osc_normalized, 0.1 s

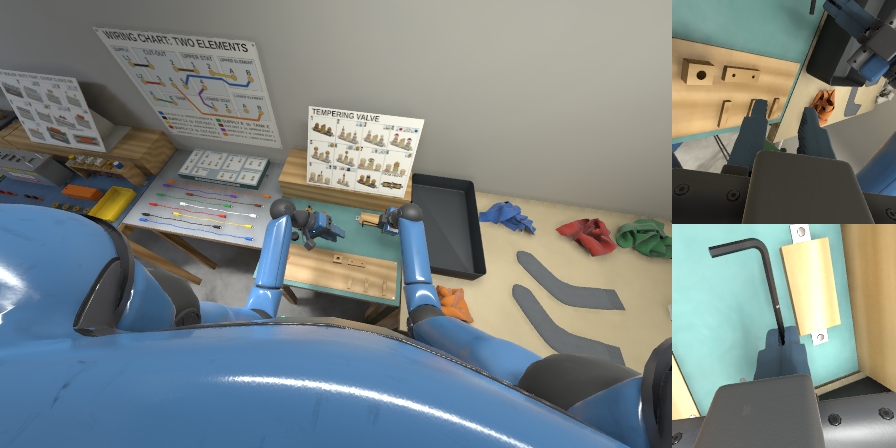R 574 -87 82, 31 25 -92, 95 -5 30, 4. L 446 73 178, 12 -71 -70, 16 -68 72, 30. Base. Head 11 60. Camera 96 13 882, 49 9 -87, 19 -98 0

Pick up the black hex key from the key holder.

[-0.120, 0.066, 0.031, 0.147, -0.033, 0.019, 0.99, 0.000, 0.000, 0.000, 0.000, 0.000, 0.000, 0.35, 0.000, 0.000, 0.000, 0.000, 0.000]
